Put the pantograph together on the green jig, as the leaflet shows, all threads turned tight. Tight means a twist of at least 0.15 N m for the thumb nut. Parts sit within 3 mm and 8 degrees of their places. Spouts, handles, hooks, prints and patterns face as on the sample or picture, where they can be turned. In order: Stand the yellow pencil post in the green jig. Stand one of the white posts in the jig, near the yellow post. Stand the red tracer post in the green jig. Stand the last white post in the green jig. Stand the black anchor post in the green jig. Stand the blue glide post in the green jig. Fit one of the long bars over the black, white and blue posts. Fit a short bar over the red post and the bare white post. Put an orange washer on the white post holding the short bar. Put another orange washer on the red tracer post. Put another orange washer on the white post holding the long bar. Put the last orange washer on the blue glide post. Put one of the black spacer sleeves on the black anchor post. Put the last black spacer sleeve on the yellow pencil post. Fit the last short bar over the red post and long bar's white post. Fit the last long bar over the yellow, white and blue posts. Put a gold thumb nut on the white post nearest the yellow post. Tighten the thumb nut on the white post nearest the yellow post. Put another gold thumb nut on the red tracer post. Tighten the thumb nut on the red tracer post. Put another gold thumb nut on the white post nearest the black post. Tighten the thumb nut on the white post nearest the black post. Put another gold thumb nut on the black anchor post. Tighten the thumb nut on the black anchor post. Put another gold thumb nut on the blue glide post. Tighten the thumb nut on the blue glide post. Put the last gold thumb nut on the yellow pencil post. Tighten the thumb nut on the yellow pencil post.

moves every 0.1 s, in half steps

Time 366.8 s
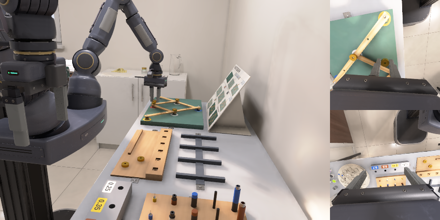C518 R446546353500600500514500599110e385457392 L491587552500600499405500533024e447464546

L504498602502464500500e501514528
L504498600500466498500
L504498600500468498500
L504498600502466500500
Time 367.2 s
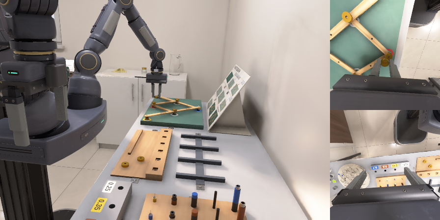C518 R446546353500600500514500599110e385457392 L492587574500600499400500507024e448468552

L504500602502466500500
L504500598500468500500
L504498600500468500500
L504498600500470500500
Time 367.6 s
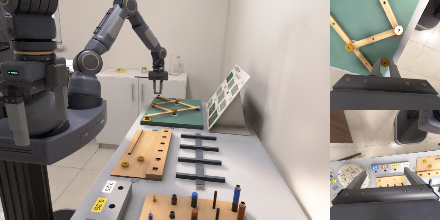C518 R446546353500600500514500599110e385457392 L493587596500600500402500482024e453474558

L504500600502470498500
L504506592502472498500
L504512580500474500500
L501520552500482500500
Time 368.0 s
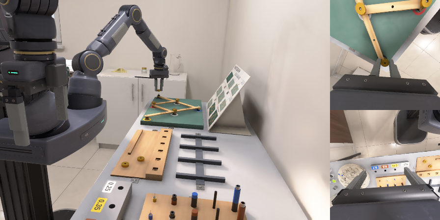C518 R446546353500600500514500599110e385457392 L494589614500600500407500463024e457483566

L499524526502486500500
L500514508502472500500
L498504500500448500500
L498498498500422498500
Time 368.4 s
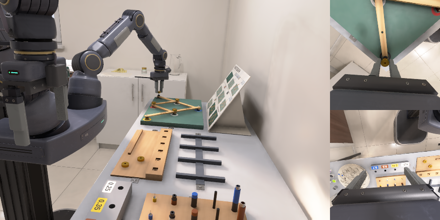C518 R446546353500600500514500599110e385457392 L494593620500600500420500440024e460487567

L498498498500406498500
L498498498500396500500e516502486
L498498498500398500500
L498498498500396500500
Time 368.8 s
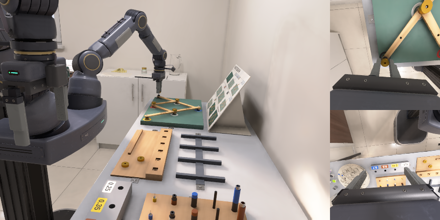C518 R446546353500600500514500599110e385457392 L494593620500600500472500404024e464488564

L498498498500398500500
L498496500500414500500
L498498500500434500500
L498498500500462500500
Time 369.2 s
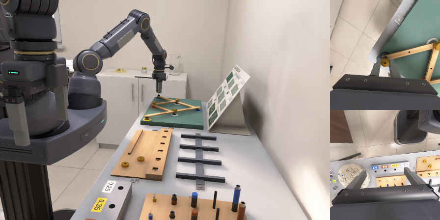C518 R446546353500600500514500599110e385457392 L494593620500600500544500410024e468489561

hold
hold
L498498500500500500500
hold
hold
hold
L498498498
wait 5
L498498498
hold
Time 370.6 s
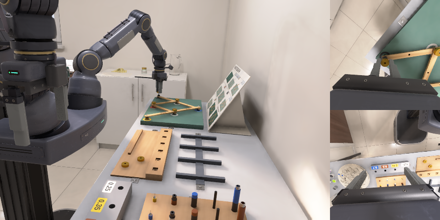C518 R446546353500600500514500599110e385457392 L494593619500600500549500413024e468489561

L498498498
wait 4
L498500500
L498504500
L498508500
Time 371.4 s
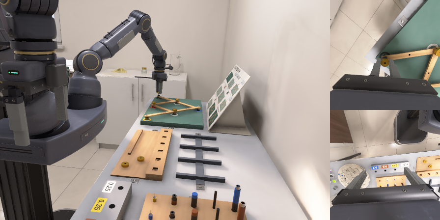C518 R446546353500600500514500599110e385457392 L494593619500600500549500413024e469489561

L498508498
L498506498
L498504500
hold
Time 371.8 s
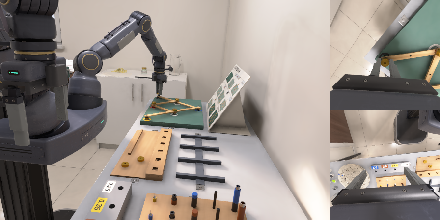C518 R446546353500600500514500599110e385457392 L495595619500600500549500413024e469490561

hold
hold
L498498498502526500500
L498498498502554500500
L496498500500578500500
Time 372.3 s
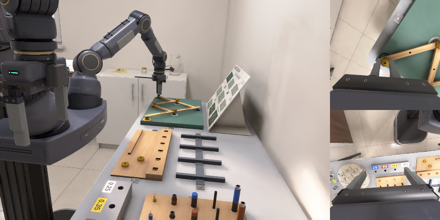C518 R446546353500600500514500599110e385457392 L495595619500600501531501405024e468490562

L496498500498594500500
L498498500500602500500
L498498500500604500500
L498498498500606500500
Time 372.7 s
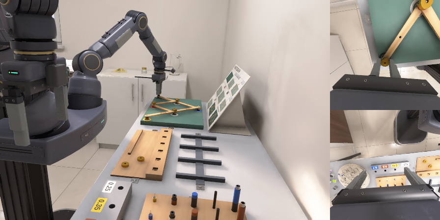C518 R446546353500600500514500599110e385457392 L494595619500600500458500409024e463489565

L498498498500602500500
L498498498500602500500e474496519
L498498498498604500500
L498498498498606500500
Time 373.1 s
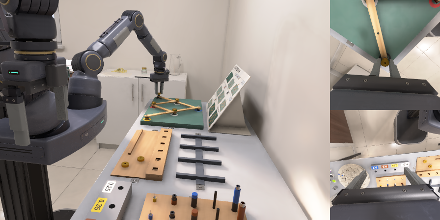C518 R446546353500600500514500599110e385457392 L494595619500600500410500456024e458488569

L498498498500606500500
L498498498500604500500
L498498500500604500500
L498498500500604500500
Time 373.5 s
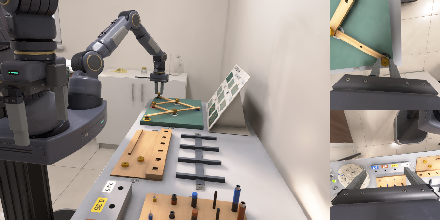C518 R446546353500600500514500599110e385457392 L494595619500600500409500542024e454488572

L498498500500604500500
L498498500500604500500
L498498500500606500500
L498498498500606500500
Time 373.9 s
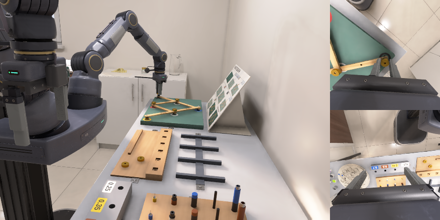C518 R446546353500600500514500599110e385457392 L494595619500600500465500594024e450489575

L498498498500604500500
L498498498500602500500
L498498498500604500500
L498498498500604500500e476510517
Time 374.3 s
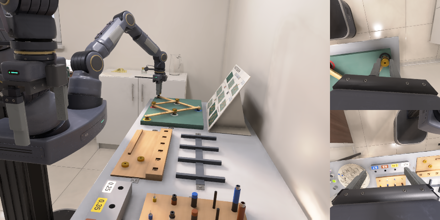C518 R446546353500600500514500599110e385457392 L494595619500600500542500591024e447490578

L498498498500604500500
L498498498498604500500
L498498498498606500500
L498498498500604500500
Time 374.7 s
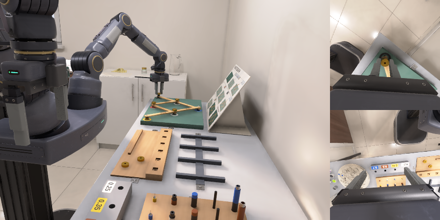C518 R446546353500600500514500599110e385457392 L495595619500600500594500534024e442492582

L498498498500602500500
L498498498500586500500
L498500498500566500510
L498498498500538500508
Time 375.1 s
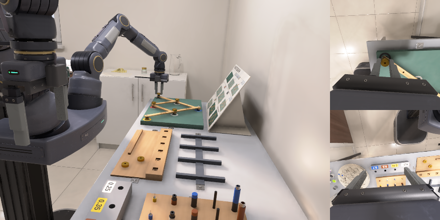C518 R446546353500600500514500599110e385457392 L495595619500600500596500471024e439494584

hold
hold
L498498500
hold
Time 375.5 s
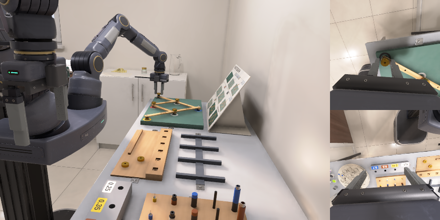C518 R446546353500600500514500599110e385457392 L494595619500600500594500465032e439494584

L498498500500496498500
L498498498500474498500
L498498498500446500500
L500498500500420500500
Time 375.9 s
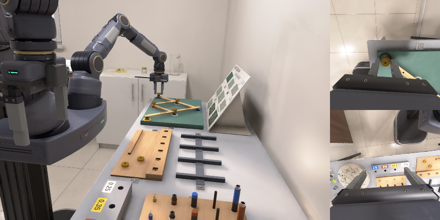C518 R446546353500600500514500599110e385457392 L494595619500600500599500485032e440493583

L500498500500404500500
L498498500500398500500
L498498498500398500500
L498498498500394500500e512492490
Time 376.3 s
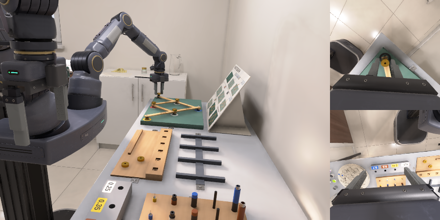C518 R446546353500600500514500599110e385457392 L494595619500600500583500556032e444491580

L498498498500394500500
L498498500500394500500
L500496498500398500500
L498496500500394500500
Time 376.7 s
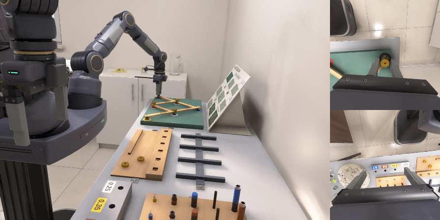C518 R446546353500600500514500599110e385457392 L494595619500600500517500599032e447490578

L498498500500396500500
L498498500500394500500
L498498498500394500500
L498498498500396500500
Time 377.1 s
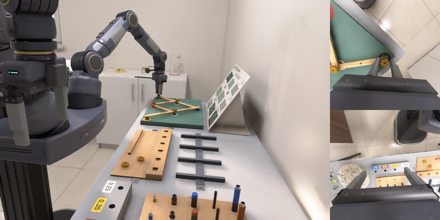C518 R446546353500600500514500599110e385457392 L494595619500600500442500581032e452489574

L498498498500398500500
L498498500500396500500
L498498500500396500500
L498498498500396500500
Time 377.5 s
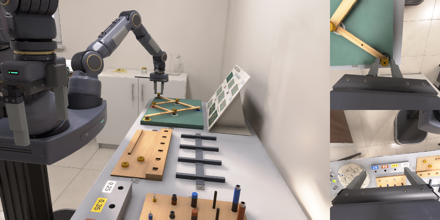C518 R446546353500600500514500599110e385457392 L494595619500600500401500516032e456488571

L498498498500396500500e514498488
L498498498500396500500
L500498500500394500500
L500498500500394500500
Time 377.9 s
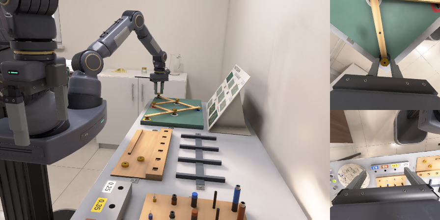C518 R446546353500600500514500599110e385457392 L494595619500600500419500441032e460488568

L498498498502394500500
L498498498502394500500
L498498500500398500500
L498498500500414498500
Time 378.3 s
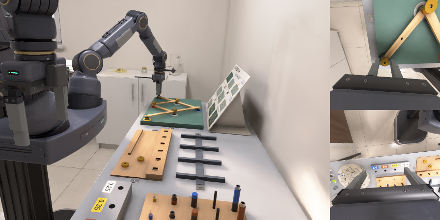C518 R446546353500600500514500599110e385457392 L494595619500600500484500401032e465489564

L498498500500432500500
L498498500500460500500
hold
hold
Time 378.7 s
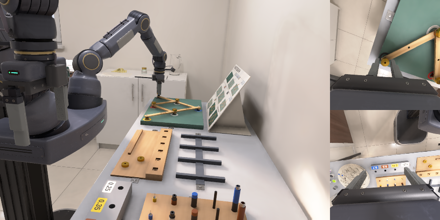C518 R446546353500600500514500599110e385457392 L494595619500600500517500401032e467489563

L498498498500502500469
hold
hold
hold
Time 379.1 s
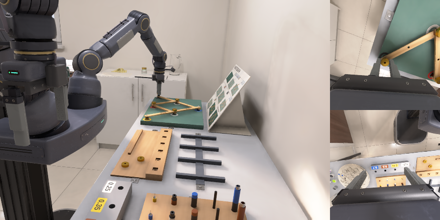C518 R446546353500600500514500599110e385457392 L494595619500600500516500401025e467489563

hold
hold
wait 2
L498498500500526500500
L498498500500556500500
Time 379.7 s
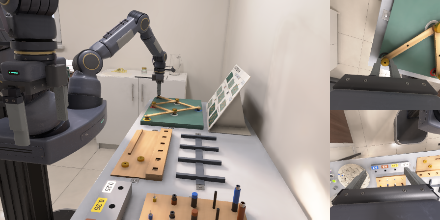C518 R446546353500600500514500599110e385457392 L494595619500600500503500400024e467489563

L498498500500580500500
L498498500500596498500
L498498500500602498500
L498498500500606500500e472496519
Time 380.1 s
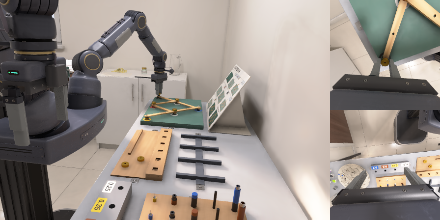C518 R446546353500600500514500599110e385457392 L494595619500600500436500423024e463488566

L498498498500604500500
L498498498500606498500
L498498498500606500500
L498498498500604500500
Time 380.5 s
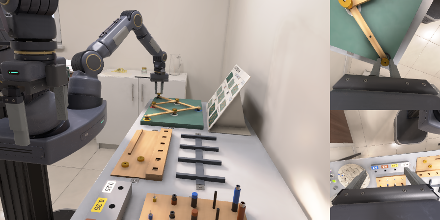C518 R446546353500600500514500599110e385457392 L494595619500600500400500492024e457488570

L498498498500604500500
L498498498500606500500
L498498498500604500500
L498498498498604500500
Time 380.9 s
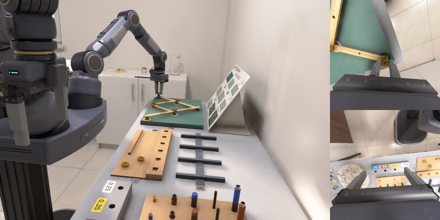C518 R446546353500600500514500599110e385457392 L494595619500600501425500566024e453488573

L498498498498606500500
L498498498500604500500
L498498498500606500500
L498498498500606500500
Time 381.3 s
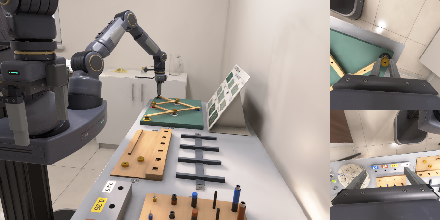C518 R446546353500600500514500599110e385457392 L494595619500600500494500600024e449489576

L498498498500604500500
L498498498500606500500e476508517
L498498498500606500500
L498498498500606500500
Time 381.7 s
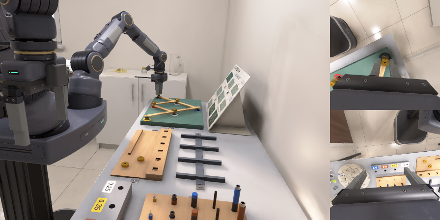C518 R446546353500600500514500599110e385457392 L495595619500600500567500574024e445491580

L498498498500604500500
L498498498500606500500
L498498498500604500500
L498498498500604500500
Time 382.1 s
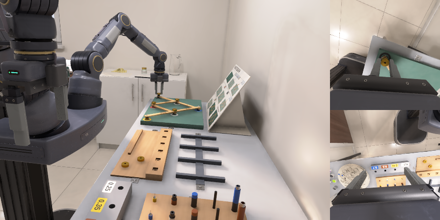C518 R446546353500600500514500599110e385457392 L495595619500600501600500503024e441492582

L496498500500588500500
L496498500500566500510
L498498500500538500508
hold
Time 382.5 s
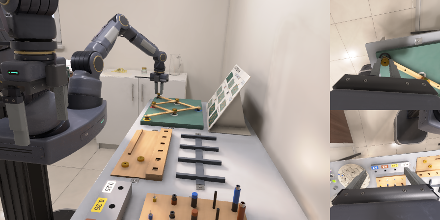C518 R446546353500600500514500599110e385457392 L495595619501600500593500463024e439494584

hold
L498498498500496500500
L498498498500474500500
L498498498500446500500
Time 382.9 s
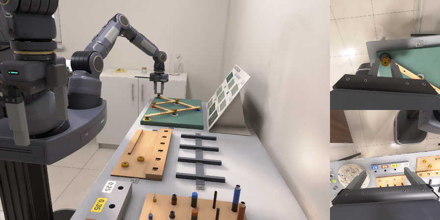C518 R446546353500600500514500599110e385457392 L494595619500600500597500475032e439494584

L500498500500420500500
L500498498500404500500
L498498498500396500500e512494490
L498498498500394500500
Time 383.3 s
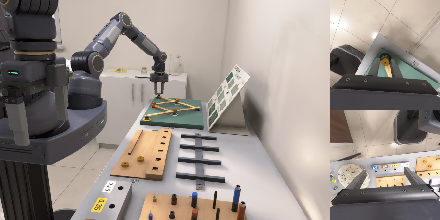C518 R446546353500600500514500599110e385457392 L494595619500600500589500545032e442492581

L498498500500392500500
L500496500500394500500
L498498500500396500500
L498498498500394500500
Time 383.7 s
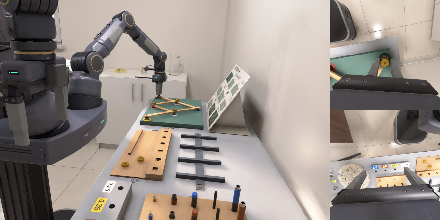C518 R446546353500600500514500599110e385457392 L494595619500600500530500596032e446490578

L498498498500396500500
L498498500500394500500
L498498500500396500500
L500498498500394498500
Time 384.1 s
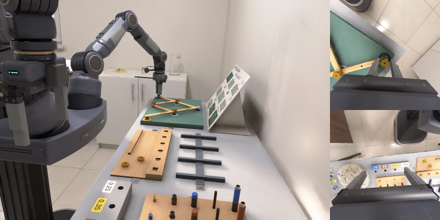C518 R446546353500600500514500599110e385457392 L494595619500600500462500592032e450489575

L500498498500396498500
L498498498500396500500
L498498500500396500500
L498498500500396500500e514498490
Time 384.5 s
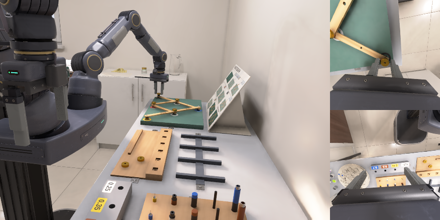C518 R446546353500600500514500599110e385457392 L494595619500600500404500527032e455488572

L498498500500396500500
L498500498500396500500
L498500498500396500500
L498498500500394500500
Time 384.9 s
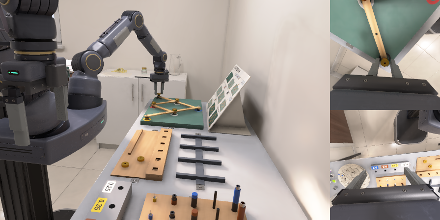C518 R446546353500600500514500599110e385457392 L494595619500600500413500451032e459488569

L498498500500394500500
L498498498500396498500
L498498498500396498500
L498498500500398500500
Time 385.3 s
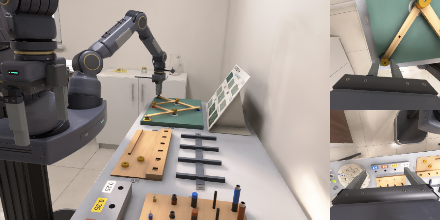C518 R446546353500600500514500599110e385457392 L494595619500600500473500404032e463488566

L498498500500414500500
L498498498500434500500
L498498498500462500500
hold
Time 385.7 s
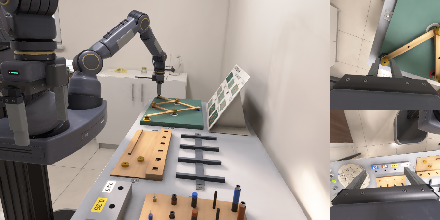C518 R446546353500600500514500599110e385457392 L494595619500600500514500401032e467489563

hold
L498498500500500500469
hold
hold
hold
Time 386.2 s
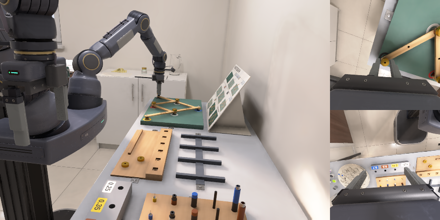C518 R446546353500600500514500599110e385457392 L494595619500600500515500401024e467489563

hold
hold
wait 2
L498498498500526500500
L498498498500556500500
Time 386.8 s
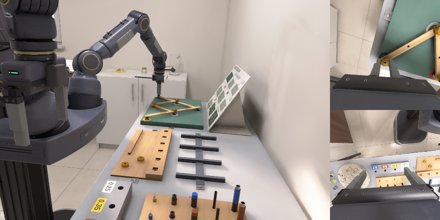C518 R446546353500600500514500599110e385457392 L494595619500600500507500400024e466489563

L498498500500582500500
L498498500500598500500
L498498498500602500500
L498498498500604500500
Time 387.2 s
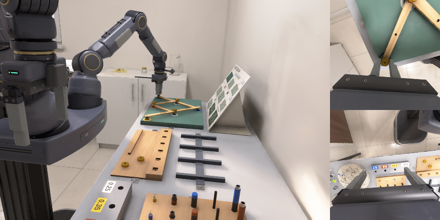C518 R446546353500600500514500599110e385457392 L494595619500600501442500418024e463488566

L498498498498606500500e472498521
L498498498498604500500
L498498498498604500500
L498498498500606500500
